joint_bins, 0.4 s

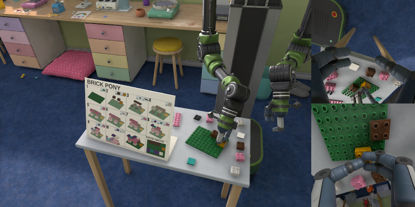R joints -27 4 91 -30 -68 -129, 511 -59 35, 0 0 -100, -94 33 0, 0, tips 0 -6 129, 12 7 131, -12 6 131. L joints -21 -13 118 -23 -72 -144, 426 135 93, 0 0 -100, 97 26 0, 43, tips 0 30 129, 12 -30 131, -12 -30 131. Torso joints 616. Base. Camera 1244 -96 848, -72 -26 -65, -30 95 -5

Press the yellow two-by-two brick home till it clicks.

128 127 120 126 136 133 0 128 134 125 128 123 125 128 123 125 128 128 127 128 128 128 86 128 128 128 128 128 128 128 128 128 128 128 128 128
